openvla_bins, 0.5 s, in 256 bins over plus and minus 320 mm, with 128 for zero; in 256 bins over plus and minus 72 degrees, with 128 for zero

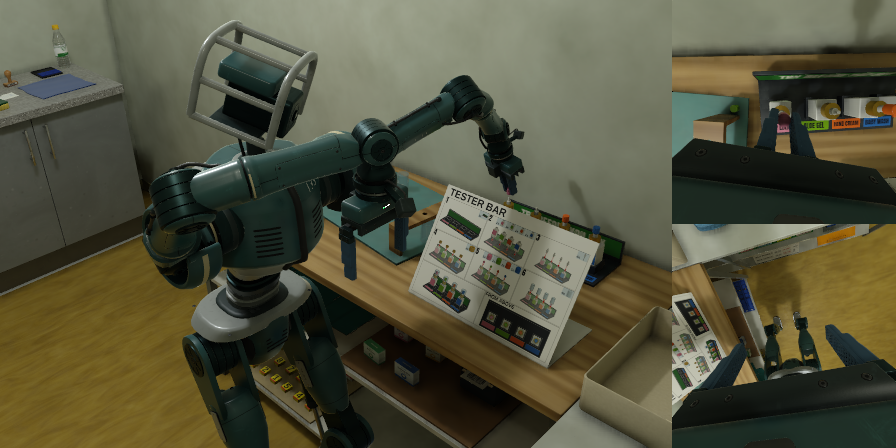R 67 56 1152, 4 86 50, -73 37 -58, 110. L 498 -101 1966, 34 71 61, 48 43 -77, 17. Base. Camera 1073, -4 -86 -50

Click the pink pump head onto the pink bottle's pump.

128 128 128 128 128 128 255 128 130 130 127 129 129 0 128 128 128
